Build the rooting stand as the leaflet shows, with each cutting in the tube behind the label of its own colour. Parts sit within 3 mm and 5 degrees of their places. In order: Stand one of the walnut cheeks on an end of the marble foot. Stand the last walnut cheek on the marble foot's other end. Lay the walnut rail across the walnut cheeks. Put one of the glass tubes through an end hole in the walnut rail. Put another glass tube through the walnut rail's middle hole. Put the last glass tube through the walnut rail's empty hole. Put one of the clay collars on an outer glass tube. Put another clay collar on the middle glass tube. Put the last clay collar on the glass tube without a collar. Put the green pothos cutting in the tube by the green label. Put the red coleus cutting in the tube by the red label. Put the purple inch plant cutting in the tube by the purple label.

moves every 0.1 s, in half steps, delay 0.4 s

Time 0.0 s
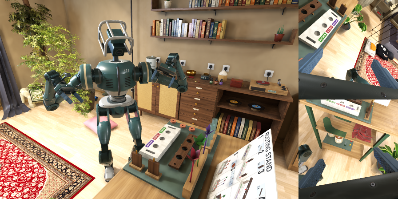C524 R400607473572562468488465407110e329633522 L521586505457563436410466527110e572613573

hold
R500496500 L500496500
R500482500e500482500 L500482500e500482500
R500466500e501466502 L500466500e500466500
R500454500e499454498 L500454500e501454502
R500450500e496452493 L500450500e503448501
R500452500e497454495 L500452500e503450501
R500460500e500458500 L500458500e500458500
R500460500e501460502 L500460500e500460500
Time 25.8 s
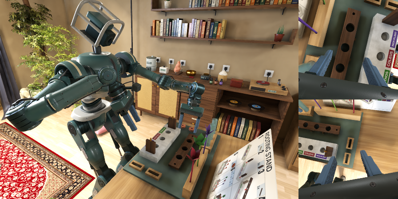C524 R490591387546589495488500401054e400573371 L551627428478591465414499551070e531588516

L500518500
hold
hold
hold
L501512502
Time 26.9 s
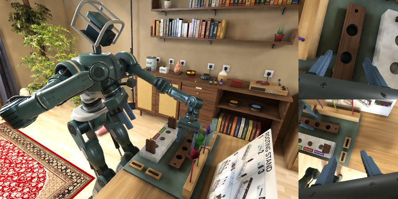C524 R488587383546589497494500400054e396571371 L550644423478591465415499552070e525593507

hold
hold
L500500500500500500460
L500500500500500500460
L500500500500500500460
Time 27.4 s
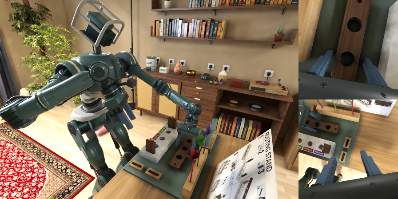C524 R488587383546589497494500400054e396571371 L549651423478591466415500553070e523594506

L500500500500500500460
L500500500500500500460
L500500500500500500490
L500500500500500500490
L500500500500500500490
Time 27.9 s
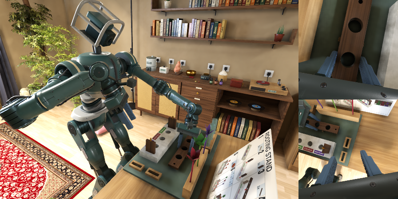C524 R488587383546589497494500400054e396571371 L549651423478591465415500553050e523594506

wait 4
L500482500
L498460501
L490438506e515498522
L478426515
L460426527
L442428536
L432436542
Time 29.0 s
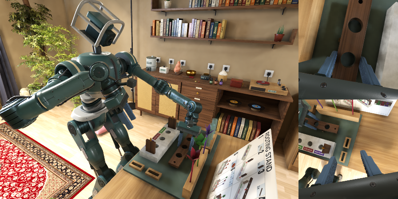C524 R488587383546589497494500400054e396571371 L549647423478591465415500553049e524593507

L430442543
L432446542
L437450539
L451470531e499512519
L464494521e496516514
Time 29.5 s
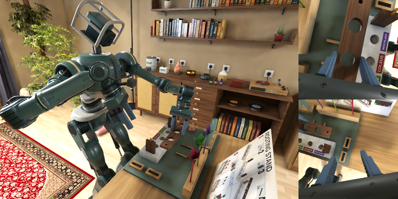C524 R488587383546589498494500400054e396571371 L537627431479591465415501553049e530595520

L479514512
L491520505
L498514501
L500506500
hold
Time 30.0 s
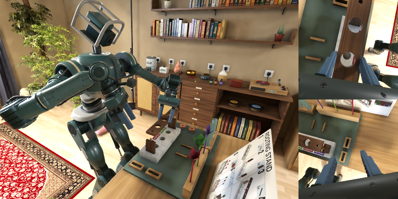C524 R488587383546589498494500400054e396571371 L522617440478591465415500553049e531598528

hold
L501510497
L502520496
L502522496
L502518499
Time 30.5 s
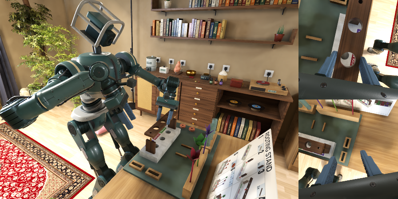C524 R488587383546589497494500400054e396571371 L521620441478591465415500553049e531599529

L500516500
L500518500
L500518500
L500514500
L500508500
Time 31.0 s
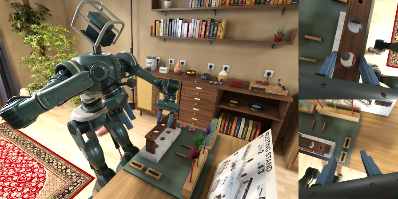C524 R488587383546589497494500400054e396571371 L522625440478591465415500553049e530601529

hold
hold
L500502500500500500521
hold
hold
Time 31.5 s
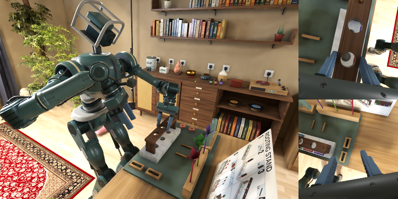C524 R488587383546589497494500400054e396571371 L522629440478591465415500553049e530602530

hold
hold
hold
hold
hold
L500482500
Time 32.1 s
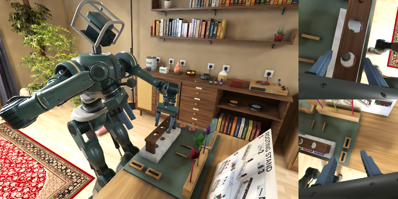C524 R488587383546589497494500400054e396571371 L522629440478591465415500553070e530602530

L503464501500498500478
L508462498500496500500
L516472496500490500500
L533484493500482500500
L547492489499474498500
L558498488498468501500
L564498486498464501500
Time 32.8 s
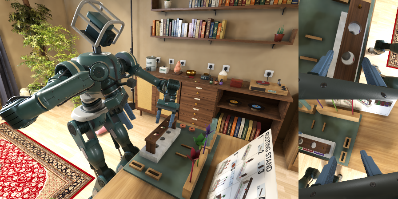C524 R488587383546589497494500400054e396571371 L523622440479591465414500551056e531599529

L565498485497464499500
L567496484499462498500
L565496485499462498500e498494485
L564496486497464499500
L566498487498464501500
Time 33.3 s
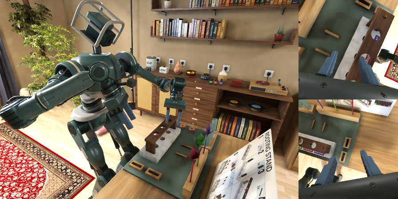C524 R488587383546589497494500400054e396571371 L537621436489591460403500525048e532597528

L568496486498464501500
L566496487499462498500
L565498488499462498500
L565498488497464499500
L565496488497464499500
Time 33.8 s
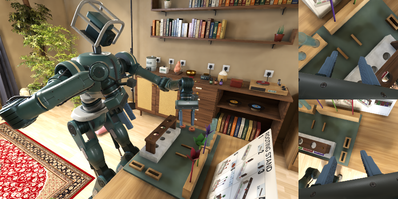C524 R488587383546589497494500400054e396571371 L556620433504590457401499490048e532593523

L561496490499466498500
L555498491499468498500
L540498493500476500500
L525498495500486500500
hold
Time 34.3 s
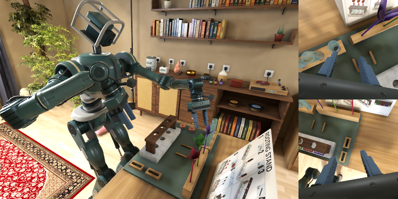C524 R488587383546589497494500400054e396571371 L572619430517590459409499459048e532589518

L502500499
L500500500
hold
L500502500
L500512500
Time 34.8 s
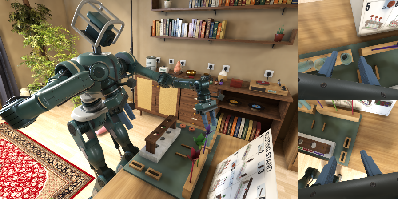C524 R488587383546589497494500400054e396571371 L582619428525590463418500443048e530584511

L500522500499498498500
L499534498
L499538498
L500532500
L500520500
L500510500
hold
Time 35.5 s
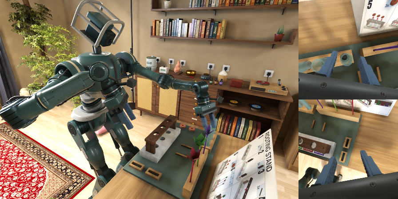C524 R488587383546589497494500400054e396571371 L582624428526589463418500442048e530587512

hold
L499500498500500500460
L499500498500500500460
L500500500500500500460
L501500502500500500462
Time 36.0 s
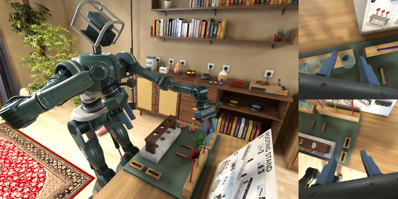C524 R488587383546589497494500400054e396571371 L582628428526589463418500443048e529588512

hold
L500500500
hold
hold
L500480500
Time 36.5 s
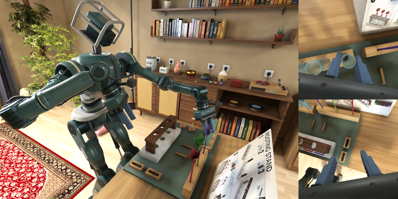C524 R488587383546589497494500400054e396571371 L582628428526589463418500443029e529588512

L500458500
L500434500
L496420500
L479420500e506476499
L460430498
L433448495
L412464495
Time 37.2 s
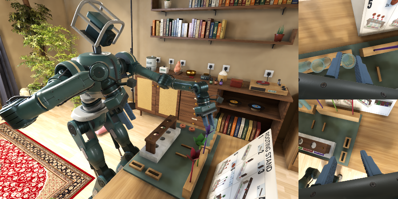C524 R488587383546589497494500400054e396571371 L582618428526589463418500443029e531582512

L402476494
L398478494
L395480494
L395482494e487514482
L396480491e489502481
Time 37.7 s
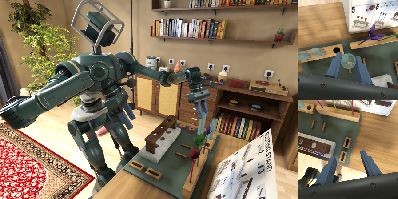C524 R488587383546589497494500400054e396571371 L565602427526589463418500442029e532583514

L396480491e495484482
L397478493e501464486
L402480494e502452483
L416484495e499456482
L434492494e497462483
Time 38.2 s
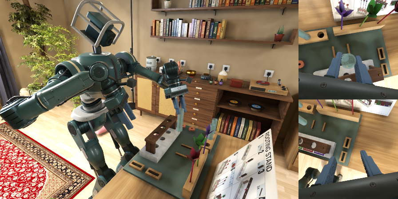C524 R488587383546589498494500400054e396571371 L539597425526589463418500442029e530585511

L461504497e498484492
L483514498e499500498
Le500504500
Re500496500 L498504501
hold
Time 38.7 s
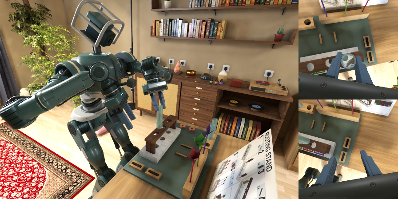C524 R488587383546589497494500400054e396571371 L515593424526589463418500442029e530574507

L500500500
L502502499
L502514499
L503528501498500501500
L503530501
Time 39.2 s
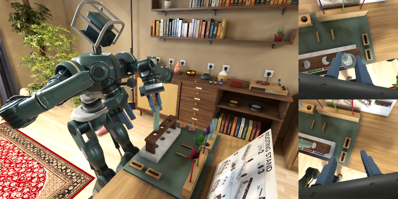C524 R488587383546589497494500400054e396570371 L513595424526589463418500443029e529574506

L503526501
L500526500
L500532500
L501544502
L501558502
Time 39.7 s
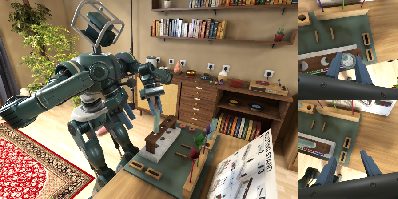C524 R488587383546589497494500400054e396571371 L513600424525589462418499443029e530577508

L500564500
L500558500
L500544500
L500532500
L498522501
